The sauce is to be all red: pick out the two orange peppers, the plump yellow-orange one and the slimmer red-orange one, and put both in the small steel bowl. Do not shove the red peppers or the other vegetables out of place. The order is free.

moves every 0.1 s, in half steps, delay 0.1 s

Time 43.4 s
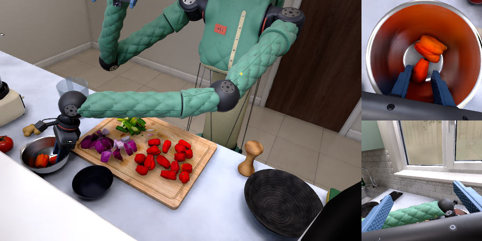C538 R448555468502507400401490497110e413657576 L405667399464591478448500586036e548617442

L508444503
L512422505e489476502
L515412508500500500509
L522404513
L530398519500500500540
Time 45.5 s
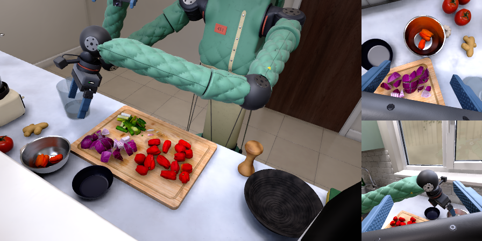C538 R448555468502507400401490497110e413657577 L425620412465591478448500585110e568602427

L503498500
hold
hold
hold
hold
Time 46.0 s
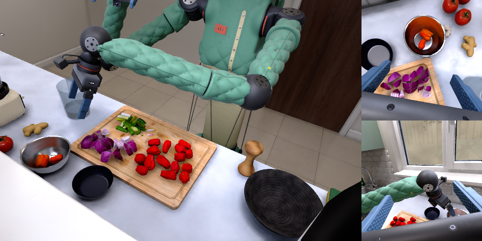C538 R448555468502507400401490497110e413657577 L425620412465591478448500585110e568602426

hold
hold
hold
hold
hold
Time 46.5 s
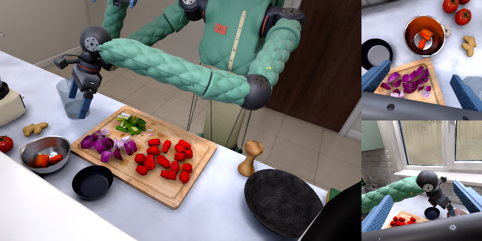C538 R448555468502507400401490497110e413657577 L425620412465591478448500585110e568602426

done
